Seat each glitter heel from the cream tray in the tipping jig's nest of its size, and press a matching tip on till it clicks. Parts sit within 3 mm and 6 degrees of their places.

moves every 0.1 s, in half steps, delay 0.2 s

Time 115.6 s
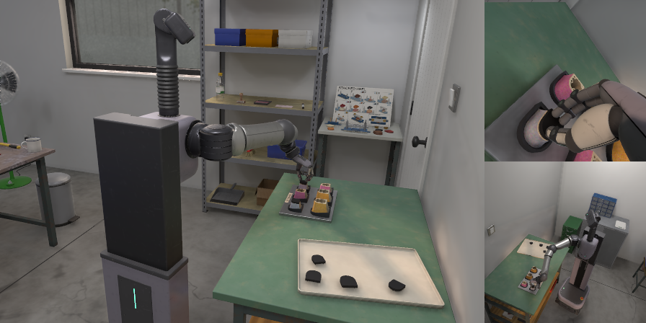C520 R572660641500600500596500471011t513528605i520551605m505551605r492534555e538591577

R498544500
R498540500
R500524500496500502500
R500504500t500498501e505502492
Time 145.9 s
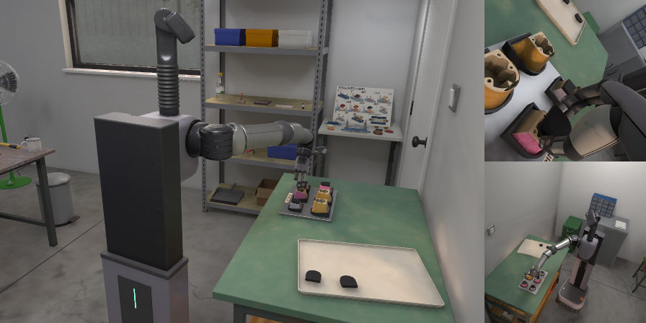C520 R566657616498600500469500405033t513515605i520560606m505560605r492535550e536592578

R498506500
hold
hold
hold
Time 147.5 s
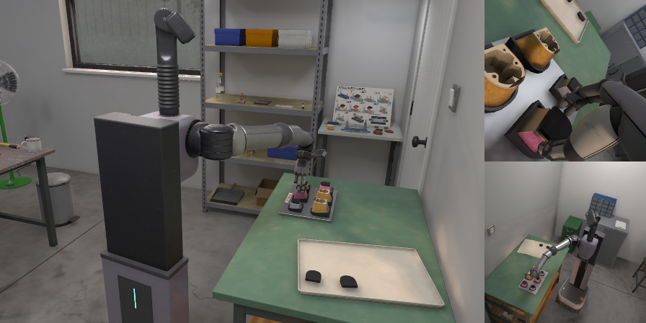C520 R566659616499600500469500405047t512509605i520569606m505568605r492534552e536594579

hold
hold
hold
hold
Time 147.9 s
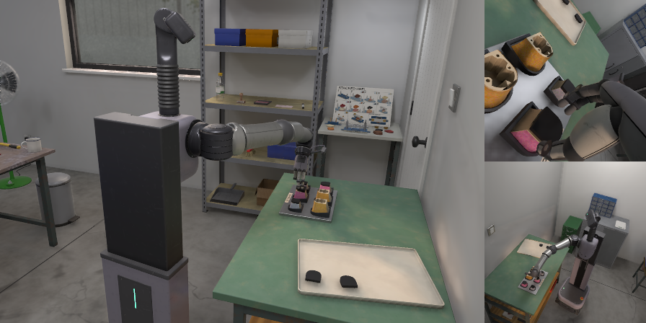C520 R566655617500600500469500405048t513509605i520570606m505569605r492534555e537591578

R498500500t500508500i500493500m500491500
Rt500512500i500489500m500488500
R498502500t500512500i500489500m500488500
Rt500511500i500488500m500492500
R498502500t500503500i500493500m500494500
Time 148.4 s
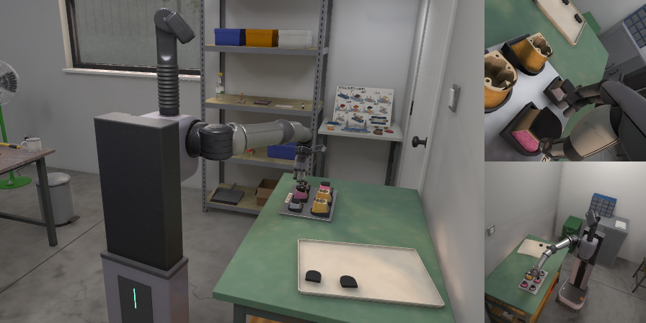C520 R566655617500600500469500405036t513514605i520564606m505562606r492534555e537591578

Rt500504500i500495500m500496500
Rt500500499i500497499m500499499
R496500500t500510497i499494498m500496498r500500499
Rt500503500i500499500m500499500r500500501
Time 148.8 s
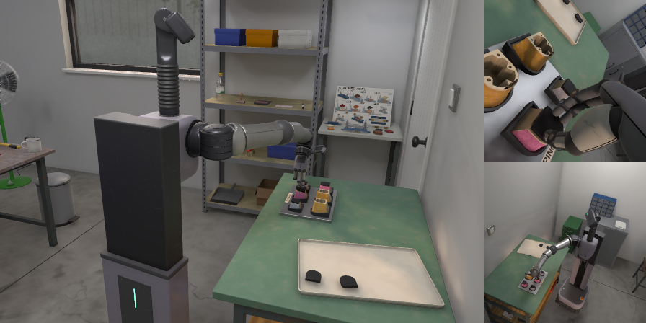C520 R566656617500600500469500405018t513523605i520553606m505553606r492534555e537592578

R498502500t500507498i500497499m500496499r500500499
R498508498t501514495i499493497m500493497r500500498
R498514498t500498501i500502500m500501501r500500501
R498526498r500500501
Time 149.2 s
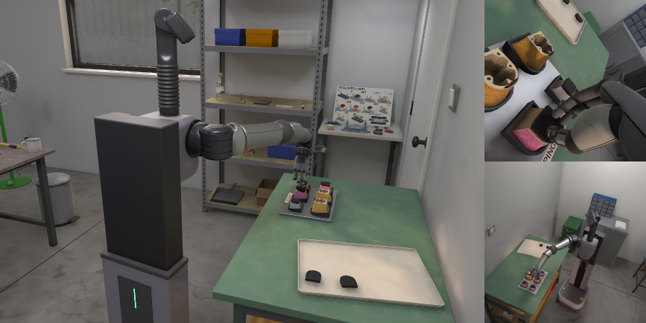C520 R566656617500600500469500405010t513529604i520550605m505551605r492534555e536592578

R498532500
R498540500t499493502i501505502m500504502
R498542500t499492502i501505502m501505502
Rt499491502i501506502m501505502
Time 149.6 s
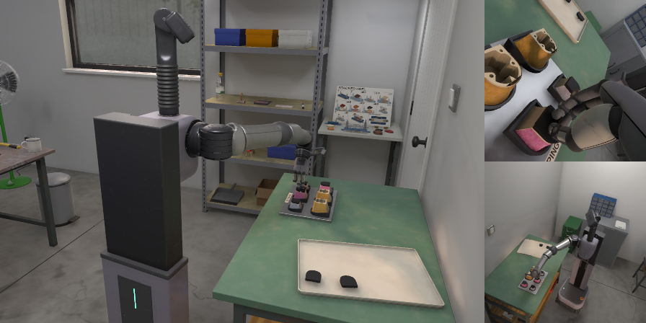C520 R566658617500600501469501405004t513532603i519549604m505549604r492534555e535594579

R500538500t499490502i501507502m501506502
R502522500t499490503i502508503m501507503
R502502500t499489503i502509503m500508503
R500480500t499488503i502510503m500508503
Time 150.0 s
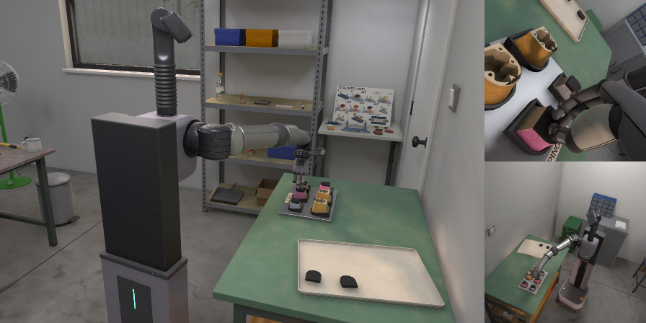C520 R565659617501600501469501405005t513531603i519548604m505549604r492534555e534595580

R500462500t499488503i502511503m500507503
R498462498t500493501i501507501
R496468498t500503499i499498499m500498499
Rt501507498i499494498m500496498
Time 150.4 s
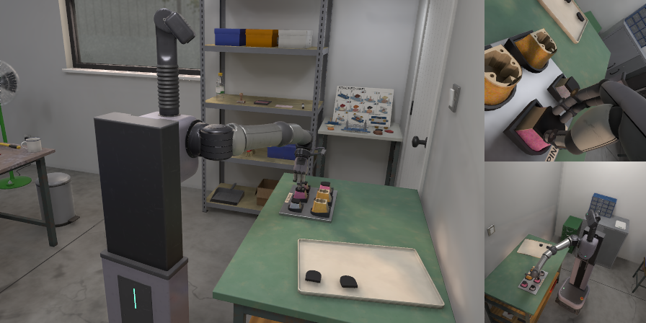C520 R566657617500600500469500405023t512521606i521557607m505556607r492534555e536593578

hold
Rm500497499
hold
R495494494t500491500i500509500m500509500
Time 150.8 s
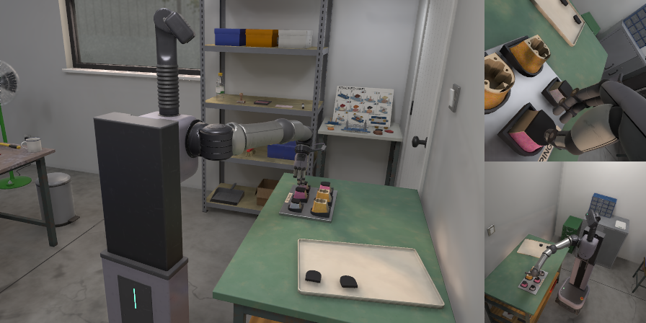C520 R566653617500600500469500405016t513525605i520553605m505554605r492534555e537590578

R492486481t500482500i500518500m500518500
R488480459t500476500i500524500m500525500
R482480428m500518500
R475486393t500489500
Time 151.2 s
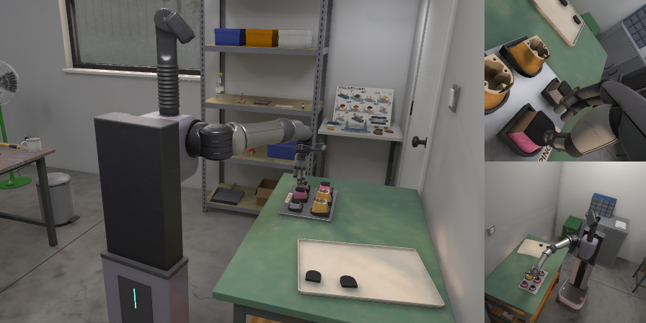C520 R565653616500600500469500405029t513519604i520561605m505561605r492534555e538589576

R466492363
R460496342500498502500
R456498332
R459498328
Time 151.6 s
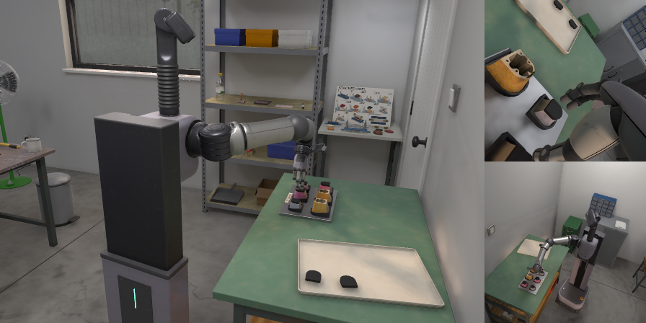C520 R563651605501600500469501405064t513501604i520578605m506578605r492534555e548582559

R463498326
R469500347498498500500
R476500379
R484500412
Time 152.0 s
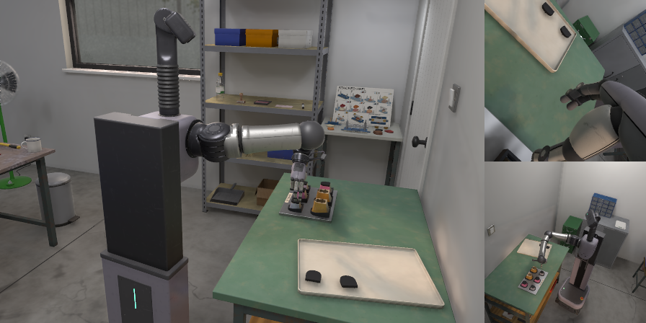C520 R557650574500600501470501405066t513500605i520578605m506578605r492534555e553582529

R488500431
R491500437
R492500427e467532423
R493500397e447518399
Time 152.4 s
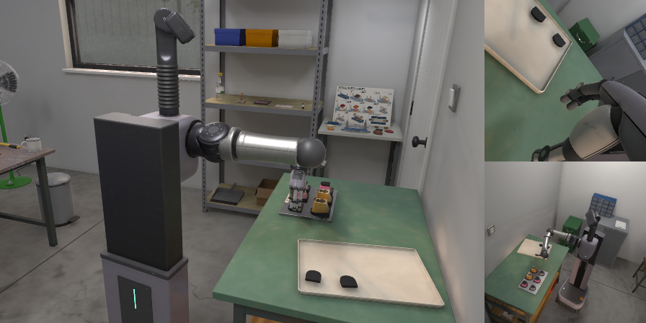C520 R554650557501600500471501404066t513500605i520578605m506578605r492534555e550589510

R492500365500498500500e430486381
R494498343
R498494335
R500496335e398398407
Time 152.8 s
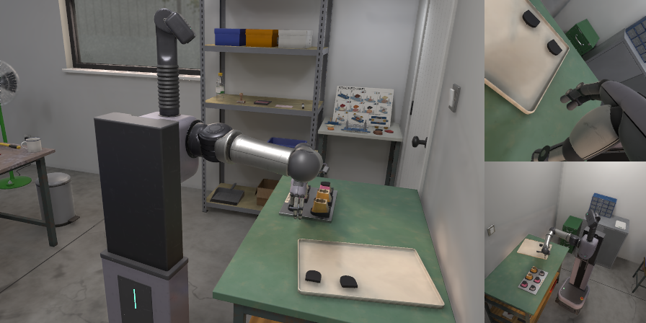C520 R553651541500600501471501404066t513500605i520578605m506578605r492534555e542593494

R504502338498498500500e405372436
R508516338e417374459
R514530341e426414469
R510554360498498500500
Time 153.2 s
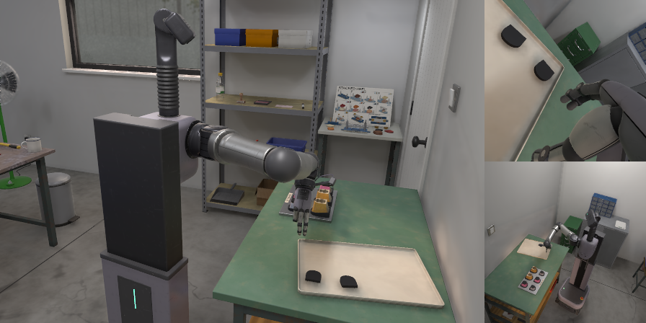C520 R552651515500600501471501404066t513500605i520578605m506578605r492534555e526582477

R510566384
R505560418
R505544448
R500524474
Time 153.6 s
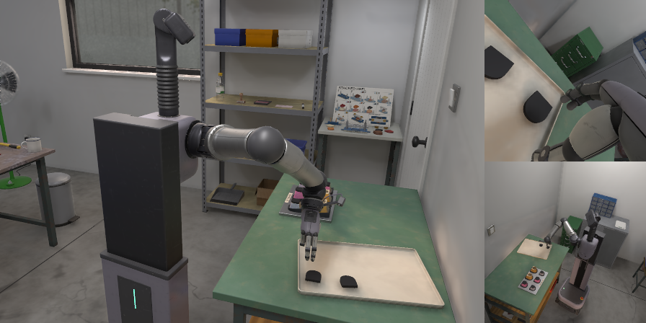C520 R555658491500600501473501404066t513500605i520578605m506578605r492534555e516572473

hold
hold
hold
hold
